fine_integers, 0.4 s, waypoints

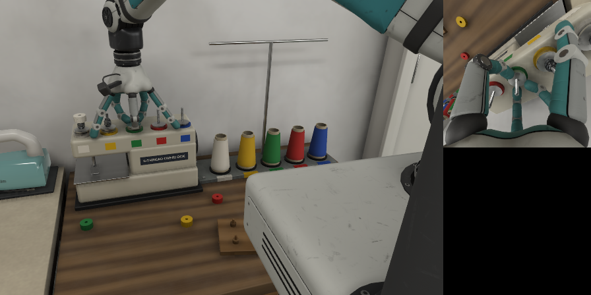R 677 316 188, 0 0 -100, 100 2 0, 27, tips 0 -22 132, 92 -30 144, 13 17 133, -12 17 132, -98 -32 141. Base. Camera -156 340 524, 86 -26 -44, -28 -96 2
67741,31612,18835,21942,22466,2,2655,0,-2173,13235,9231,-3019,14405,1292,1691,13253,-1234,1677,13248,-9821,-3208,14117,0,0,0

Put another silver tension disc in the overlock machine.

67747,31558,18807,21943,22465,-5,3458,0,-2549,13223,10431,-3419,13605,1497,2065,13256,-1590,2147,13252,-10639,-3496,13485,6,-4,-1
